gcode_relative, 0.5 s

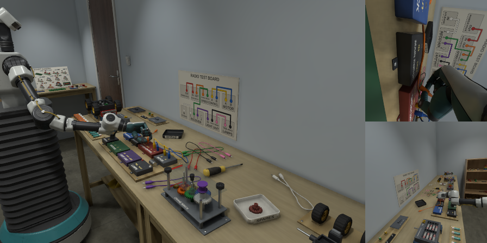R 487 -703 55, 26 -81 -53, 96 26 7, 0, tips 21 36 106, 19 56 108, 7 45 62, -10 43 56, -22 42 50. Base. Camera -60 -1749 533, 56 77 -31, 80 -60 -3

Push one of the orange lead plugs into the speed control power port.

G91 G1 X1.9 Y9.1 Z1.6 A3.0 B0.7 C0.0 S0.5
M100 (thumb) -0.5 -0.9 0.1
M100 (index) 0.9 -0.5 -1.5
